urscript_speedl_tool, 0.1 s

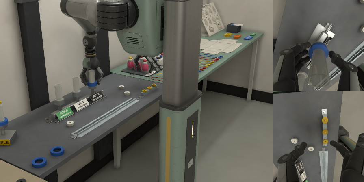R 40 667 1989, 1 100 -1, 84 -2 -55, 66, tips 0 -43 145, 23 103 129, 0 41 146, -23 102 129. L -258 698 1871, -1 100 0, 99 1 -11, 59, tips 0 38 145, 23 -30 146, 0 -38 147, -23 -30 146. Base. Camera 806, 0 38 93, 100 1 0

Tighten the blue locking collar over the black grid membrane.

speedl(in_tool([0.000, 0.000, 0.000, 0.00, 0.00, 0.00]), a=5) # right
rq_move(122) # right
set_thumb([0.000, 0.000, 0.000]) # right
set_index([0.000, 0.000, 0.000]) # right
set_middle([0.000, 0.000, 0.000]) # right
set_ring([0.000, 0.000, 0.000]) # right
speedl(in_tool([0.000, 0.000, 0.000, 0.01, -0.01, -0.98]), a=5) # left
rq_move(112) # left
set_thumb([0.000, 0.019, 0.000]) # left
set_index([0.000, -0.013, 0.000]) # left
set_middle([0.000, 0.000, 0.000]) # left
set_ring([0.000, -0.013, 0.000]) # left
set_base([0.000, 0.000, 0.00])
